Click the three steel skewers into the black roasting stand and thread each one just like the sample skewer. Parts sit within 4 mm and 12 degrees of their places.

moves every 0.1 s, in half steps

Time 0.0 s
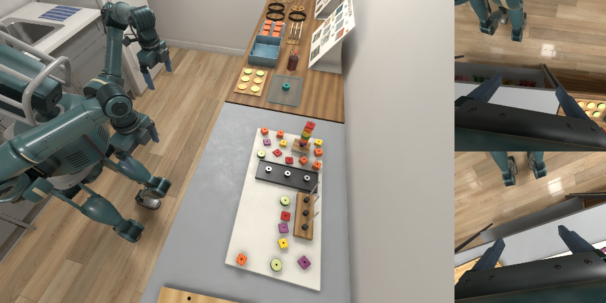C555 R439640346499600500539500592110e378598304 L438632431499600500538500592110e392599486

hold
R500496500 L500496500
R500488500e500488500 L500488500e500488500
R500476500e500474500 L500476500e500474500
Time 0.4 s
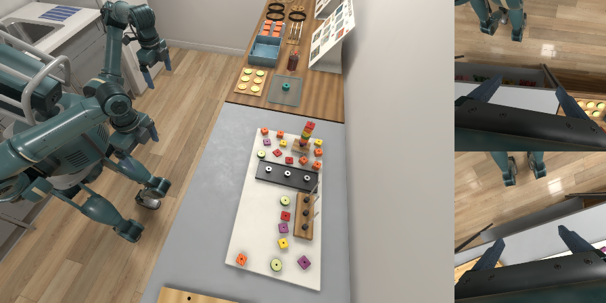C555 R439638346499600500539500592110e378597305 L438631431499600500539500592110e392598485

R500464500e500462500 L500464500e500462500
R500454500e500458500 L500454500e501458498
R500444500e500456504 L500444500e500454496
R500450500e501456503 L500450500e499456497
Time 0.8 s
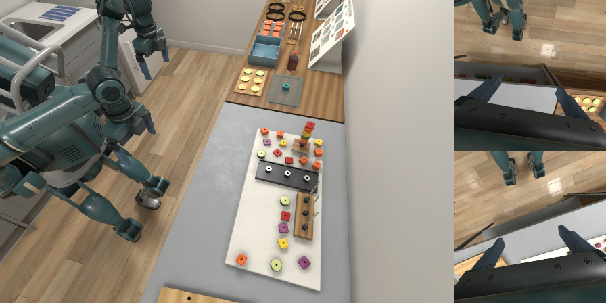C555 R439628345499600500539500592110e378589305 L438620431500600500538500592110e392589485

R500456500e500456500 L500456500e500456500
R500460500e501456498 L500460500e499456502
R500456500e500456500 L500458500e500456500
R500456500e500456500 L498456499e500458500
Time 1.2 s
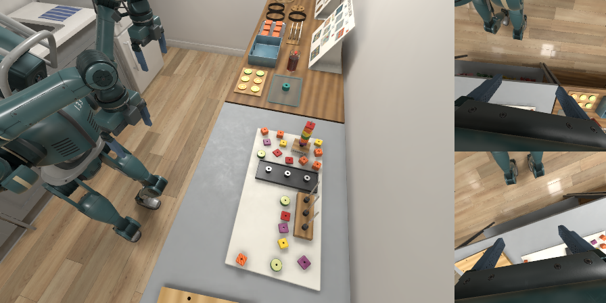C555 R439619345499600500539500592110e378579305 L438612431499600500539500592110e391580485

R500456500e500456500 L500456500e500456500
R500456500e500456500 L500456500e500456500
R500456500e500456500 L500456500e500456500
R500458500e500456500 L500458500e500458500
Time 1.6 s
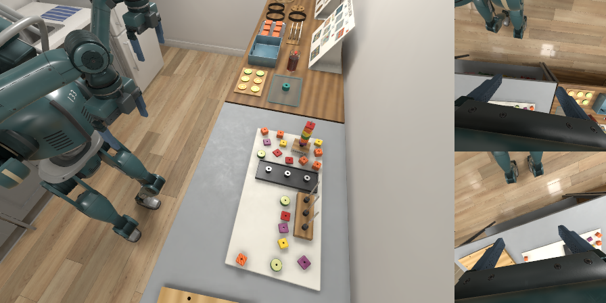C555 R439609345499600500539500592110e378570305 L438602431499600500538500592110e391571485

R500460500e500458500 L500460500e500458500
R500460500e500458500 L500460500e500460500
R500460500e500458500 L500460500e500458500
R500458500e500458500 L500458500e500458500
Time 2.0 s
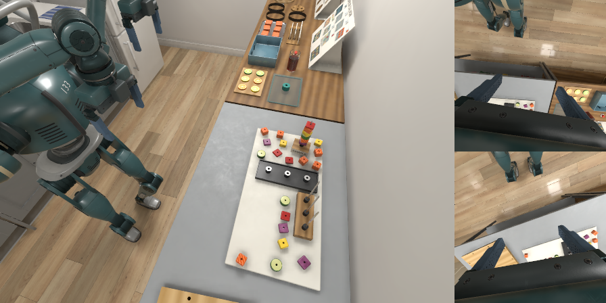C555 R439602345499600500539500592110e378561305 L438595431499600500538500592110e392562485

R500460500e501458498 L500460500e500458500
R500466500e502458496 L500466500e501460503
R500478500e500468496 L500478500e502470505
hold
